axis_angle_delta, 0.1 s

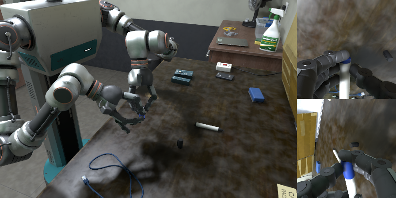R 562 -146 909, 70 44 -57, -36 -47 -81, 12, tips 0 -13 143, 23 -2 143, 0 17 147, -23 78 145. L 521 -62 878, 21 -20 -96, 86 50 8, 12, tips 0 13 144, 23 -5 145, 0 -17 147, -23 -15 148. Base. Camera 909 -650 1340, -45 73 -52, 85 53 1

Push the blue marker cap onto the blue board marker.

right position: 0.0 -0.3 0.0; rotation: 0.61 0.41 0.68 0.6; gripper: 0.0; index: 0.0 0.0 0.0; middle: 0.0 0.0 0.0; ring: 0.0 0.0 0.0
left position: 0.1 -0.1 0.0; rotation: -0.10 0.05 0.99 0.2; gripper: 0.0; thumb: 0.0 -1.0 -0.4; index: 0.0 0.3 -0.1; middle: 0.0 0.8 -0.3; ring: 0.0 1.0 -0.3
base: 0.0 0.0 0.0
